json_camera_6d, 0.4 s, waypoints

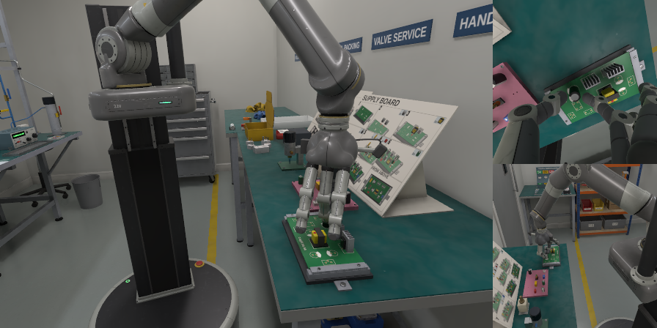R 180 99 619, 2 96 26, -44 24 -87, 27, tips 0 -26 176, 30 115 165, 0 24 178, -30 113 166. Base. Camera 1159, -4 -95 -31
{"arm": {"position": [0.180, 0.099, 0.619], "rotation": [0.899, 0.098, -0.428, -0.438, 0.244, -0.865], "gripper": 0.027, "thumb": [0.000, -0.026, 0.176], "index": [0.030, 0.115, 0.165], "middle": [0.000, 0.024, 0.178], "ring": [-0.030, 0.113, 0.166]}, "base": [0.000, 0.000, 0.000]}

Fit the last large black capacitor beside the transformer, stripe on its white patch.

{"arm": {"position": [0.193, 0.069, 0.631], "rotation": [0.902, 0.090, -0.423, -0.431, 0.252, -0.866], "gripper": 0.026, "thumb": [0.000, -0.026, 0.175], "index": [0.030, 0.124, 0.157], "middle": [0.000, 0.023, 0.178], "ring": [-0.030, 0.124, 0.158]}, "base": [0.000, 0.000, -0.001]}
